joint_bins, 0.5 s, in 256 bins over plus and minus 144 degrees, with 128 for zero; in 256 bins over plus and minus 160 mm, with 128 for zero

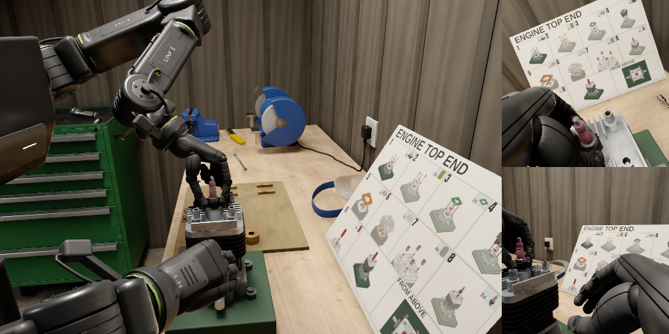R joints 36 55 -47 106 119 -35 -15, 481 -99 175, -18 76 -63, 79 49 36, 11, tips 13 27 105, 18 51 105, 3 51 105, -10 52 102, -23 53 92. L joints 115 27 -122 131 51 -74 146, 457 44 201, 16 -30 -94, -91 -42 -2, 8, tips 13 -25 104, 13 -54 105, 6 -38 53, -9 -36 47, -18 -35 43. Torso joints 812. Base. Camera 625 -479 462, -18 92 -35, 98 18 -4

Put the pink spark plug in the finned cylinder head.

128 128 128 128 128 128 128 34 128 128 128 128 128 128 128 128 128 128 128 128 128 128 128 133 137 118 120 142 170 73 0 129 125 127 128 132 127 128 128 128 128 128 128 128 128 128 128 128 128 128
